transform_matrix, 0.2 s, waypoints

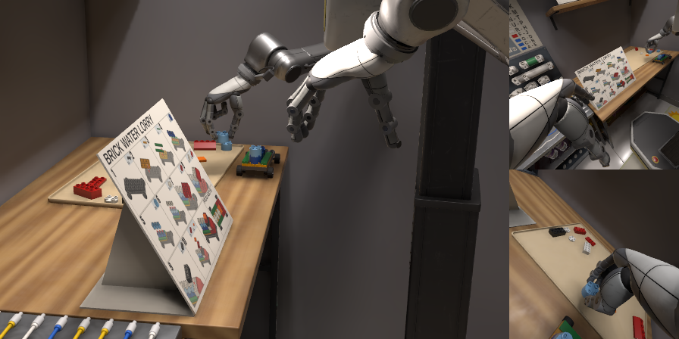R 445 -276 116, 1 1 -100, 94 35 1, 23, tips 15 30 134, 26 69 136, 7 69 135, -12 47 60. L 30 500 345, -7 -33 -94, -98 19 0, 104, tips 9 10 133, 25 -112 135, 6 -113 135, -11 -113 131. Base. Camera -87 1430 578, 24 -92 -30, -97 -26 2
right matrix: -0.351 0.936 0.013 0.445 0.936 0.351 0.008 -0.276 0.003 0.015 -1.000 0.116; gripper: 0.023; thumb: 0.015 0.030 0.134; index: 0.026 0.069 0.136; middle: 0.007 0.069 0.135; ring: -0.012 0.047 0.060
left matrix: -0.181 -0.981 -0.068 0.030 -0.923 0.193 -0.333 0.500 0.340 0.003 -0.940 0.345; gripper: 0.104; thumb: 0.009 0.010 0.133; index: 0.025 -0.112 0.135; middle: 0.006 -0.113 0.135; ring: -0.011 -0.113 0.131
base: 0.000 0.000 0.000

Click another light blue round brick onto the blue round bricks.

right matrix: -0.097 0.995 0.008 0.404 0.995 0.097 -0.003 -0.310 -0.004 0.007 -1.000 0.118; gripper: 0.008; thumb: 0.019 0.067 0.119; index: 0.023 0.049 0.129; middle: 0.006 0.054 0.128
left matrix: -0.182 -0.981 -0.065 0.030 -0.922 0.193 -0.337 0.500 0.343 -0.002 -0.939 0.345
